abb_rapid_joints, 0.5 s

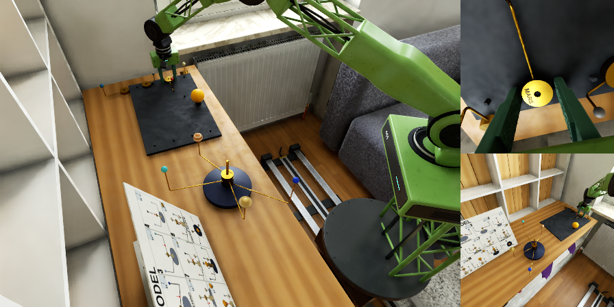R joints 18 64 63 0 53 40, 1047 -316 14, 0 0 -100, 85 53 0, 46. Torso joints 636. Base. Camera 573 723 786, 12 -65 -75, -98 -19 1
MoveAbsJ [17.8,64.1,62.8,0.0,53.1,40.1], vmax, fine, tool0;
g_MoveTo 46.4;
Set_torso [636.1];
Set_base [0.0,0.0,0.0];

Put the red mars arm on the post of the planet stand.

g_MoveTo 0.0;
Set_base [-0.1,0.1,0.0];
